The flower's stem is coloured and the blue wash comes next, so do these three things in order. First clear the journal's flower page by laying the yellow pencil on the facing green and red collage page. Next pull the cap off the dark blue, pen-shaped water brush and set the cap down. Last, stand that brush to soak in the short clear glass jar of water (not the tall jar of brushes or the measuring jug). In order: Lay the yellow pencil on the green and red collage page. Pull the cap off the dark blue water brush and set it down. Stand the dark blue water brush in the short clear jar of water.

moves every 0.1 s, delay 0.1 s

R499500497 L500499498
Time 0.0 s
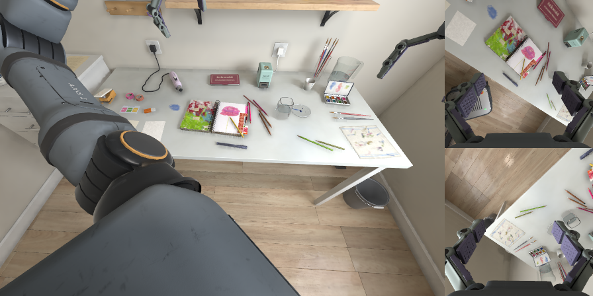C554 R600549328500600500433500574106e566516257 L475534377504590543576470557106e413529324

hold
L500500501501500501500
L500502504503499501500
L501505509505499503500
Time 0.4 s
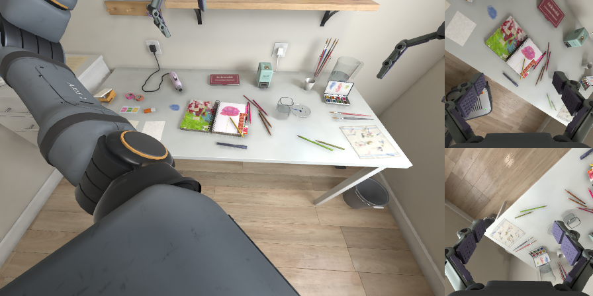C554 R600549328500600500433500574106e567516257 L475535378503590544576470557106e413529325

L503508513507498504500
L504511518509498505500
L506512521511498505500
L508513524514497506500
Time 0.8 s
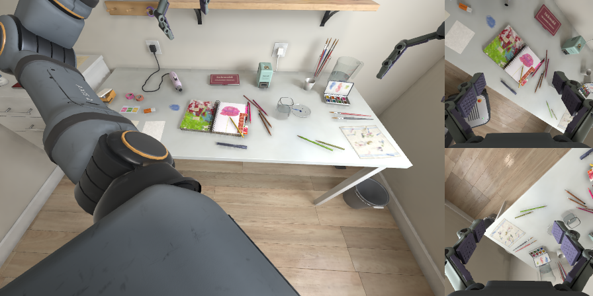C554 R600549328500600500433500574106e567516257 L476538384498586551577469556106e415535329

L510513525516497506500e513523516
L512512526518496506500e514527516
R500499496 L514512526520497505500e519533519
Re500499500 L517512526521497505500e521540519
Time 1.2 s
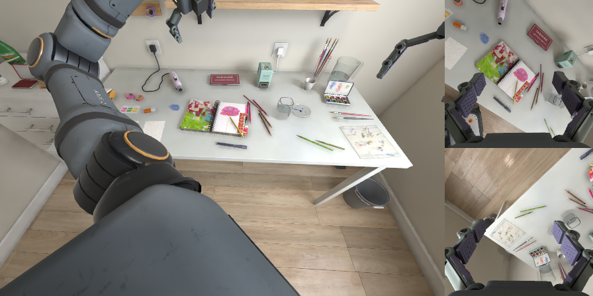C554 R600549328500600500433500574106e567517257 L479542392491577564577465553106e418540333

L519514524522497504500e524547518
L521515522521496502500e527554515
L521517518521496501500e531558512
L520518514520495500500
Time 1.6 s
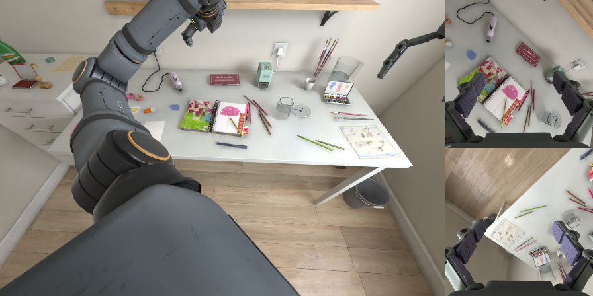C554 R600549328500600500433500574106e567517257 L486548401485558580576455546106e428558339

L517518508520494500500
L514519502519492499500
L512526498515491500500
L513538497508492502500
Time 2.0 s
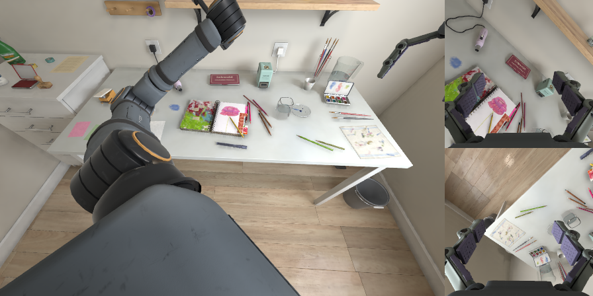C554 R600549328500600500433500574106e567517257 L491553403480542588573446542106e435573340

L516554498499495506500
L520567498491499510500
L524575495486502513500
L526577491483504514500
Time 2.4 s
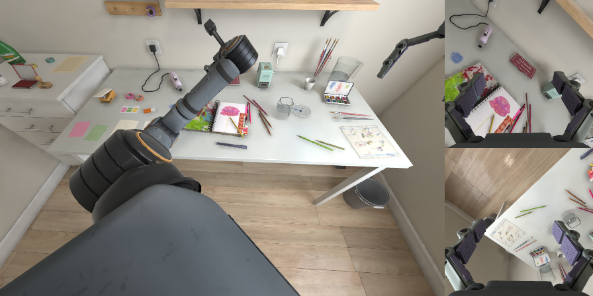C554 R600549328500600500433500574106e567517257 L496571403473542587575452546106e450595333

L528575485483505514500
L528570481483506514500
L528564477484506513500
L527557476485507512500
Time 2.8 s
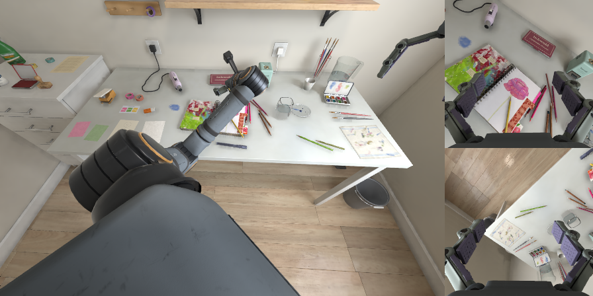C554 R600549328500600500433500574106e567517257 L505595399470553579583474549106e464610319

L525550475487507511500
L522543477488507510500
L519535479490507508500
L516527482492506507500
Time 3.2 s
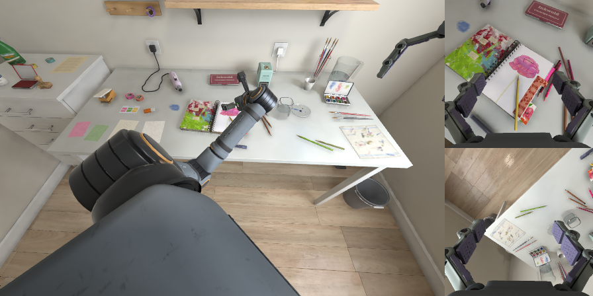C554 R600549328500600500433500574106e566517257 L514613392469562572589494544106e476617305

L512519486494504505500
L508511490496503503500
hold
hold
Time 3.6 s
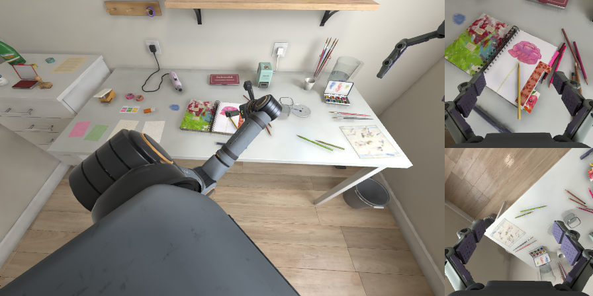C554 R600549328500600500433500574106e566517258 L517618388469564570591500541106e480618301

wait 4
L499498498
L499497497
hold
L500498498
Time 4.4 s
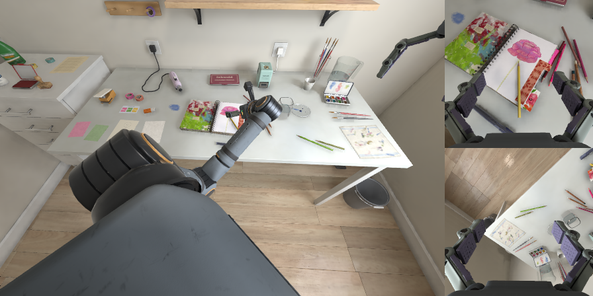C554 R600549328500600500433500574106e566517257 L517618388469564570591500540106e480618300

hold
hold
L500511499500500500460
L500524499500499500460
L500536499500499500460
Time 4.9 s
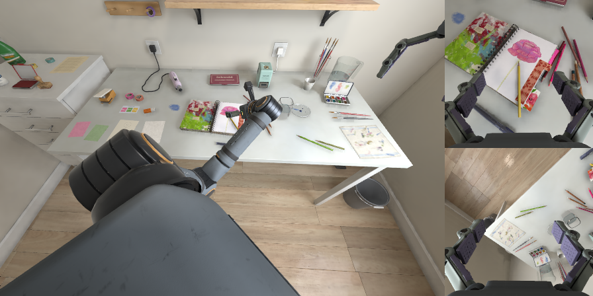C554 R600549328500600500433500574106e566517258 L517620388469564570591500541106e479619299

L500541499
L500539499
L500533498
L500521498500501499460
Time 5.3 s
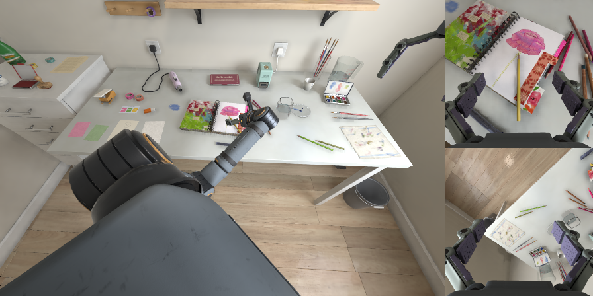C554 R600549328500600500433500574106e566517257 L517631388468564570591501542104e477620297

L500511498500501500460
L499503498500501500460
L500500499500500500464
hold
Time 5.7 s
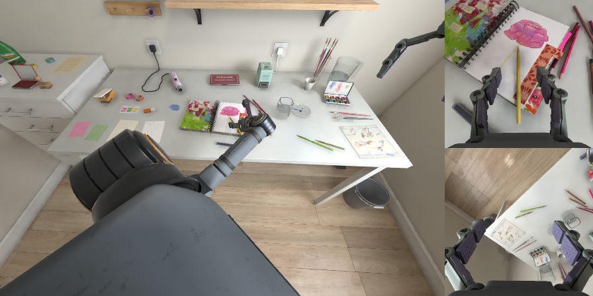C554 R600549328500600500433500574106e566517258 L517637388468564570591500541046e476620295

L500498499
hold
hold
L499500499
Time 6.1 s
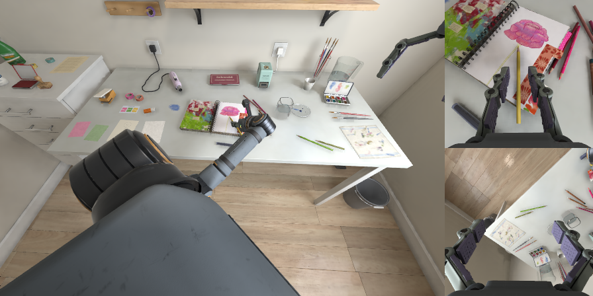C554 R600549328500600500433500574106e566517258 L517637388468564570591500541032e476620295

L499502500
L499504501
L499505501
L499506501
L499506500
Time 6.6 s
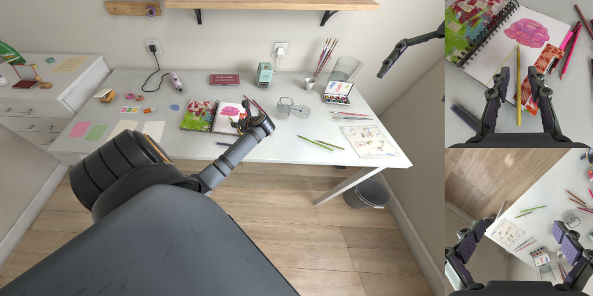C554 R600549328500600500433500574106e566517258 L517638388468564570591500541032e476620296

L499506499
L499506499
L499506499
L500506499
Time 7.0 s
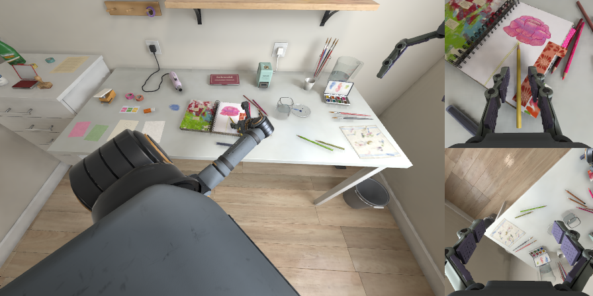C554 R600549328500600500433500574106e566517258 L516641389468564570591500541032e475620295

L500506499
L500499499
hold
hold
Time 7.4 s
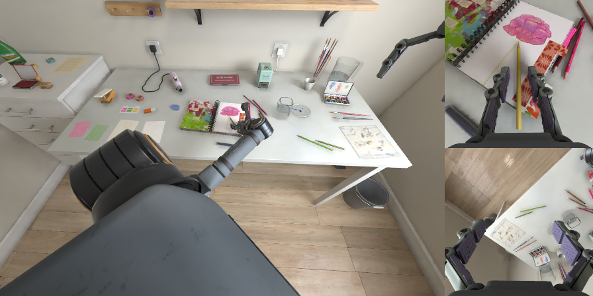C554 R600549328500600500433500574106e567517258 L517642389468564570591500541032e475621296

hold
hold
hold
L500499499500500500490
L500498499500500500490
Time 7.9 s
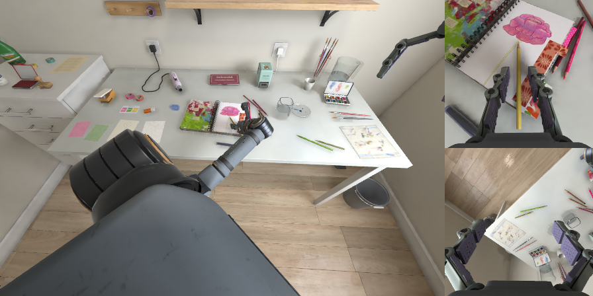C554 R600549328500600500433500574106e567517258 L516641389468564570591500541032e475620295

L500498499500500500490
L500498499500500500487
hold
hold
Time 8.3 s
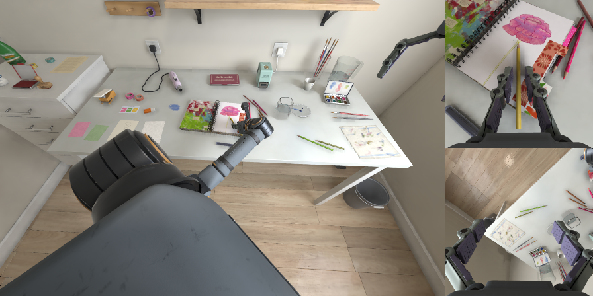C554 R600549328500600500433500574106e566517257 L516641389468565570591500541012e475620295

L500498498501500500488
hold
hold
L499499499
